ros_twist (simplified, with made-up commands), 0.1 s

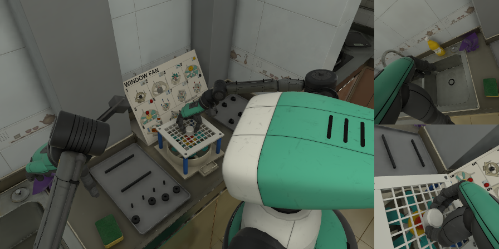R 452 -371 914, 0 1 -100, 93 36 0, 29, tips 15 23 124, 23 66 125, 6 67 125, -10 43 56, -22 42 51. L 424 172 1247, 0 0 -100, -100 0 0, 96, tips 15 12 123, 21 -106 124, 4 -106 125, -13 -107 122, -28 -104 102. Base. Camera 59 356 1719, 35 -64 -69, -87 -49 1

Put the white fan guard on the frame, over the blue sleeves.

right_twist: {linear: {x: 0.001, y: 0.000, z: -0.039}, angular: {x: 0.00, y: 0.00, z: 0.00}}
right_gripper: {position: 0.014}
right_thumb: {thumb_x: 0.000, thumb_y: -0.024, thumb_z: 0.014}
right_index: {index_x: 0.000, index_y: 0.000, index_z: 0.000}
right_middle: {middle_x: 0.000, middle_y: 0.000, middle_z: 0.000}
right_ring: {ring_x: 0.000, ring_y: 0.000, ring_z: 0.000}
right_little: {little_x: 0.000, little_y: 0.000, little_z: 0.000}
left_twist: {linear: {x: 0.000, y: 0.000, z: 0.000}, angular: {x: 0.00, y: 0.00, z: 0.00}}
left_gripper: {position: 0.096}
left_thumb: {thumb_x: 0.000, thumb_y: 0.000, thumb_z: 0.000}
left_index: {index_x: 0.000, index_y: 0.000, index_z: 0.000}
left_middle: {middle_x: 0.000, middle_y: 0.000, middle_z: 0.000}
left_ring: {ring_x: 0.000, ring_y: 0.000, ring_z: 0.000}
left_little: {little_x: 0.000, little_y: 0.000, little_z: 0.000}
cmd_vel: {linear: {x: 0.000, y: 0.000}, angular: {z: 0.00}}
